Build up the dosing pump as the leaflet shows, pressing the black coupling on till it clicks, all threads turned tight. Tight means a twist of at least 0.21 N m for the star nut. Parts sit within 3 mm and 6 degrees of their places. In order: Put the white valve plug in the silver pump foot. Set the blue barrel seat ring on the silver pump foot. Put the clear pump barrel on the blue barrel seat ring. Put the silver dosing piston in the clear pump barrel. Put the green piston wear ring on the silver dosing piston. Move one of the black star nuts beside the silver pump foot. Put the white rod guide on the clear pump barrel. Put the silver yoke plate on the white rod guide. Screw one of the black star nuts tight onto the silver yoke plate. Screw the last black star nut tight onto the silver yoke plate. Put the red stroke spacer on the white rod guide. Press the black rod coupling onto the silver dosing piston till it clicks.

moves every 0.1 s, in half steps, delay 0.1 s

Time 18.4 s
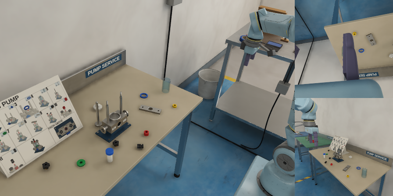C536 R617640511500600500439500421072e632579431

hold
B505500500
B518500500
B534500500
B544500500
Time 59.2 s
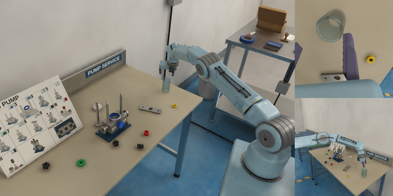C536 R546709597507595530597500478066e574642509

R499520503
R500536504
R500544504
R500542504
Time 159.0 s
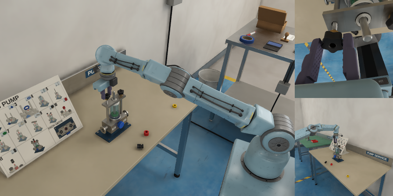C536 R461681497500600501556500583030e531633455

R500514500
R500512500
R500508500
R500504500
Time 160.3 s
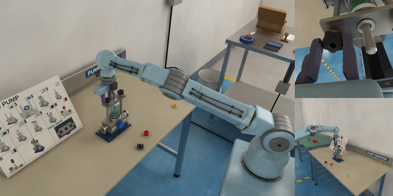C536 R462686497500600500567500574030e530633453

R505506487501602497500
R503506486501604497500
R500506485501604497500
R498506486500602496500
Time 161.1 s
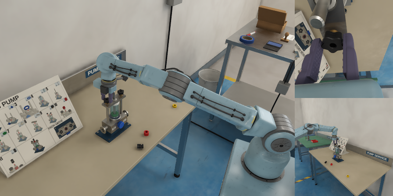C536 R463686492499600501580501440030e529630445

R488506492499590498500
R490506496499574498500
R493504499499540498500
hold
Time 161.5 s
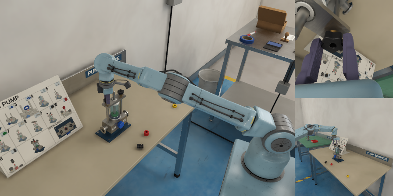C536 R461686490500600501528501404030e528632445

hold
R497504499499500498510
R498506496499494498508
R504504498498464501500
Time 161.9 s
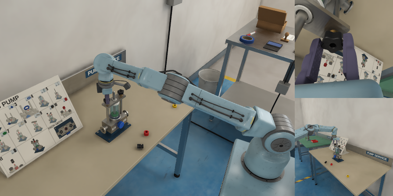C536 R460686490500600501523501403033e528633445

R512500502498430501500
R513498505498414501500e506480500
R512500508498410501500e508482503
R511500511499408503500e504486505
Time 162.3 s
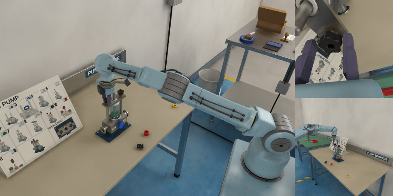C536 R462686491500600500562500422041e528630445

R507500512499406503500
R503500514500404500500
R502500516500402500500
R500500515499402503500
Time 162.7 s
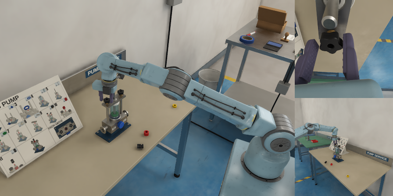C536 R464686493500600500598500481039e529629446

R498500516499398503500
R493500516498396501500
R491502515498396501500
R489500511498402501500
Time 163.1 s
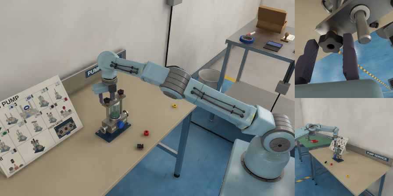C536 R463686497500600500584500554039e530631451

R489500505498422501500
R492502501500452500488
R496502500500476500500
R498500496500500500500
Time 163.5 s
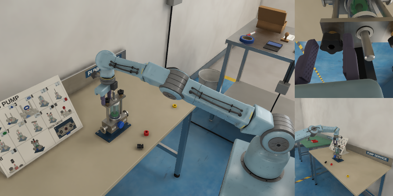C536 R461687498500600500542500591039e531635456

R504500494500546500500
R510500492500588500500
R508500488500606500493
R507500486502610499504
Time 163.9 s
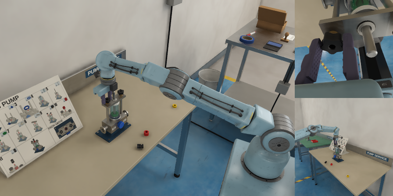C536 R462687497500600500566500575031e530633454

R505500485501606497500
R503500486501606497500
R498500486501602497500
R497500486501600497500
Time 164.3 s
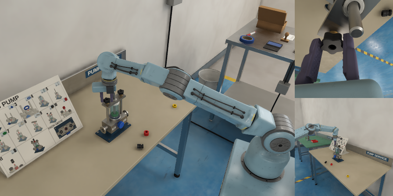C536 R463687495499600500600501506031e530630448

R495500487501596497500
R491500489501598497500
R489500489501594497500
R488500492501592497500
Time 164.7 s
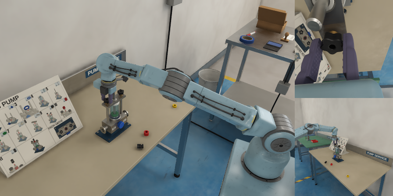C536 R463687492499600500583501445031e529630445

R487500495499592498500
R490500496499572498500
R493500499500536500500
hold
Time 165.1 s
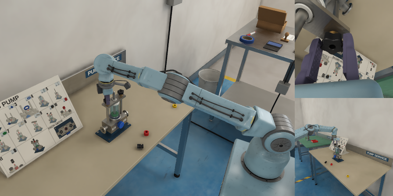C536 R461687490500600500527500404031e528632446

hold
R497500499500498500510
R499500498500492500507
R504500500498464501500
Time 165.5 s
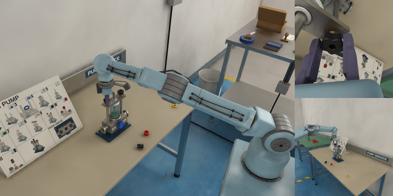C536 R460687490501600500523500403033e528633446

R512498502498432501500
R513498505499414503500
R509500507499408503500
R509500511500406500500
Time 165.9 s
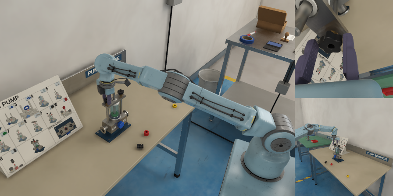C536 R462686491500600500561500421038e528630444

R508500514500408500500
R505500513499406503500
R502500516499402503500
R501500517498398501500
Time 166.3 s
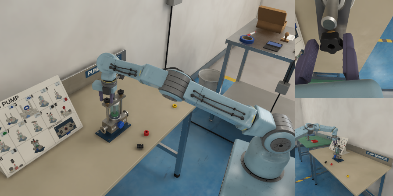C536 R464687493500600500598500480038e529629446

R496500517498396501500
R493500514498396501500
R492500512498396501500
R490502513499398503500
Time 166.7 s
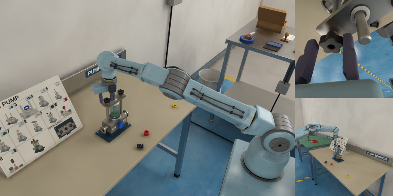C536 R463686496500600500585500553038e530631451

R490502508499424503500
R492500501500450500488
R495500498500476500500
R498500496500500500500
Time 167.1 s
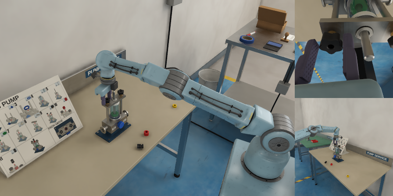C536 R461687498500600500541500591037e530635456

R504500494500546500500
R510500492500588500500
R510500487501606497492
R507500486501610497500
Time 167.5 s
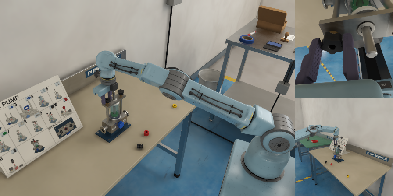C536 R462687497500600500565500576031e530633453

R505500485501606497500
R502500484501604497500
R498500486501602497500
R497500486501600497500
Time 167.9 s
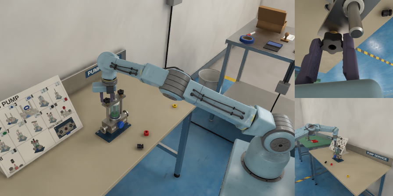C536 R463687495499600500600501506031e529630448

R495500487501598497500
R491500489500598496500
R489500489500596496500
R488500492501592497500
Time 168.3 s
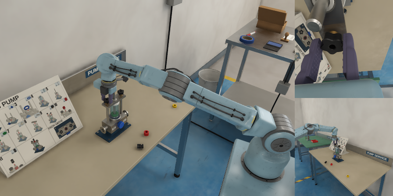C536 R463687492499600500578500438031e529630445

R487500495501592497500
R490500496499570498500
R493500499500536500500
hold
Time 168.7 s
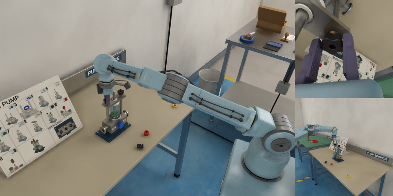C536 R461687490500600500527500404031e528632445

hold
R497500499500500500510
R499500498500494500507
R504500498500464500500
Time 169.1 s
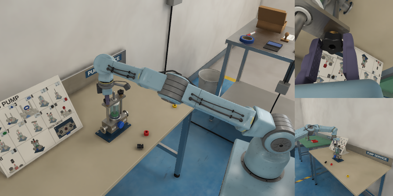C536 R461687490500600500523500403031e528633445

R510500503498430501500
R511498506498414501500
R513500510498410501500
R511500511499406503500
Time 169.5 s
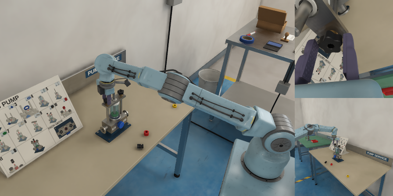C536 R462687491500600500561500421038e528631444

R507500512499404503500
R503500514501406502500
R502500516500402500500
R500500515498398501500
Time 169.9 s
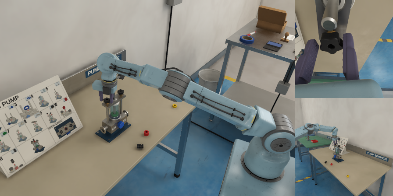C536 R464687493500600500598500479038e529630445

R496500517498398501500
R493500516499394503500
R493500514499392503500
R489500511498400501500
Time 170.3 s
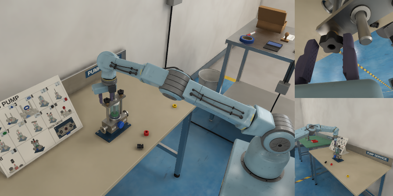C536 R463687497500600500584500554038e530632451

R490502506498422501500
R492502501500450500489
R497500497500478500500
R499500498500500500500
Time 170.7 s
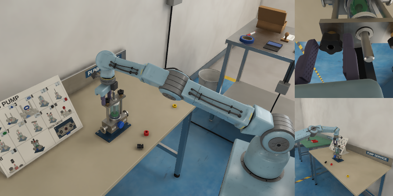C536 R461687498500600500541500591038e530636455

R504500494500546500500
R508500493500588500500
R508500488502606499493
R507500486501610497504
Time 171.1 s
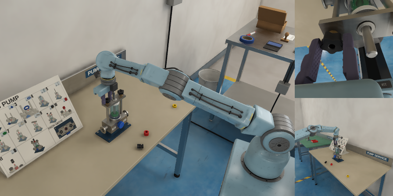C536 R462687497500600500566500576032e530634453

R503500486501606497500
R501500487501604497500
R498500486501602497500
R497500486501600497500
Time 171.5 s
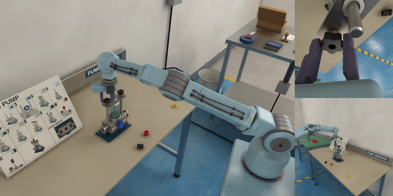C536 R463687494500600499600500506031e529631448

R493500488503598497500
R491500489503598497500
R490500491501594497500
R488500492501594497500
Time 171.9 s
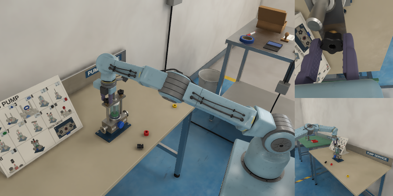C536 R463687492500600500579500439031e528631445

R487500495501594497500
R490500497499572498500
R494500500500536500500
hold
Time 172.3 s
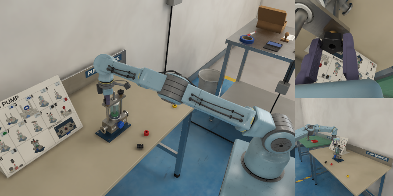C536 R461687490500600500527500404031e528633445

R498500501
hold
R498500501500500500510
R499500498500500500507
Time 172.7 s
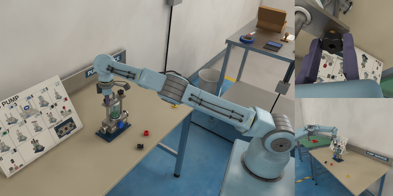C536 R460687490500600500523500403031e528633445

R504500498500480500500
R509500501500446500500e498496486
R512498504498420501500
R512500508498412501500
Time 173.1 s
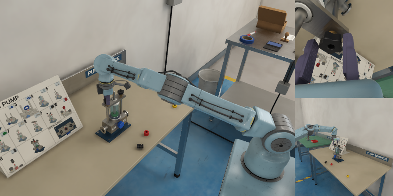C536 R461687490500600500541500409038e528632444

R511500511499406503500
R507500512499406503500
R505500513498406501500
R504500516500402500500
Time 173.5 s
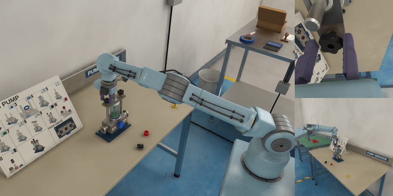C536 R463687492500600500589500454038e528631444

R502500514501400502500
R497500514499398503500
R496500517498398501500
R492502516498396501500
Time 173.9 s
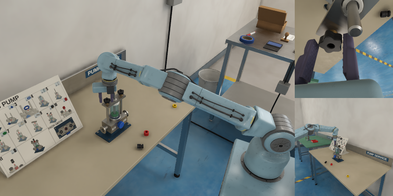C536 R464687495500600500596500527038e529631447

R487500512498394501500
R490500508498410501500
R493500505500436500500
R494500500500464500488
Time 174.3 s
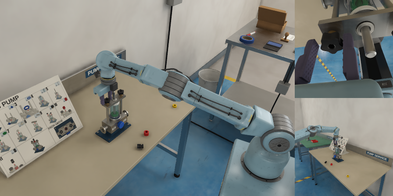C536 R462687498500600500553500585038e530636454

R497500497
R501502497500522500500
R508500493500570500500
R509500490502600499500
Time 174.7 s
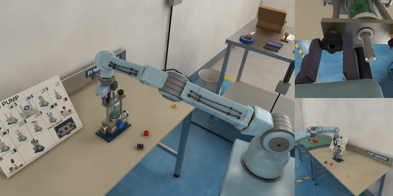C536 R461687498500600500545500590032e530637455

R508500488502610499493
R505500487502608499504
R503500486501606497500
R500500485501602497500
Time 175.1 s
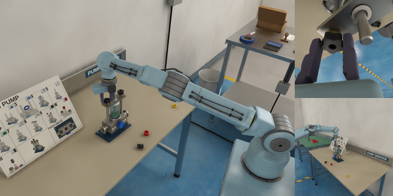C536 R463687496500600500594500534031e529632448

R497500486501600497500
R495500487501598497500
R493500488503598497500
R491500489503594497500
